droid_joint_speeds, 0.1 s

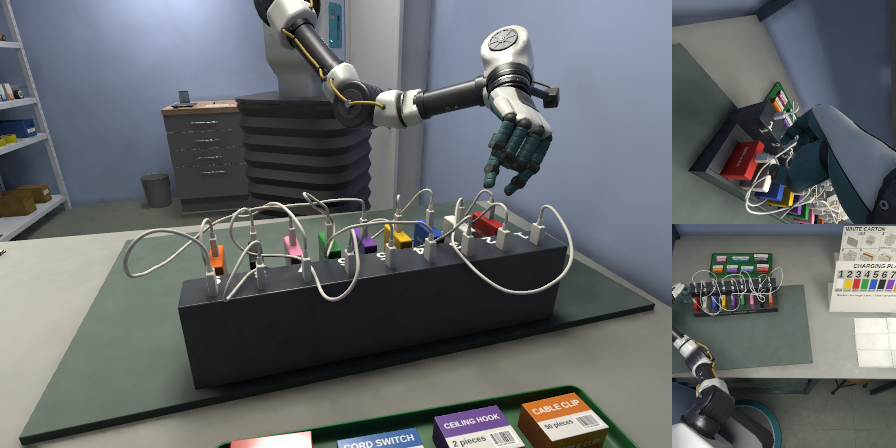R joints 41 15 63 -34 -87 31, 545 -492 174, -30 -34 -89, 62 -78 9, 17, tips 15 24 124, 15 69 125, 7 43 74, -10 40 66, -22 39 59. Torso joints 423. Base. Camera 547 -1096 347, -37 84 -39, 92 40 -2

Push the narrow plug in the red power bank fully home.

[-0.06, 0.02, -0.01, -0.01, 0.06, 0.10, 0.82, 0.000, 0.000, 0.000, 0.000, 0.000, 0.000, 0.000, 0.000, 0.000, 0.000, 0.000, 0.000, 0.000, 0.000, 0.000, 0.000, 0.000, 0.000, 0.00]
